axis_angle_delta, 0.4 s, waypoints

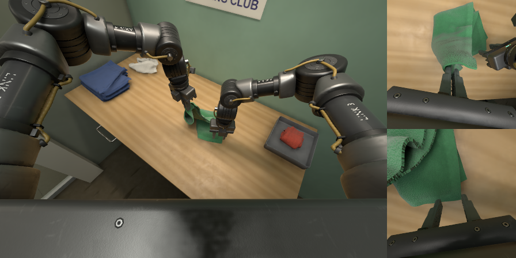R 483 -133 895, -1 0 -100, -9 -100 1, 42. L 551 28 1049, -1 -17 -99, -71 -70 12, 4. Base. Head 0 57. Camera 120 0 1533, 54 0 -84, 0 -100 0

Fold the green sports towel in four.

right position: -0.3 0.8 -1.0; rotation: 0.01 -0.04 -1.00 3.7
left position: 0.0 0.0 0.0; rotation: -0.29 -0.03 -0.96 0.2; gripper: 0.2
base: 0.0 0.0 0.0
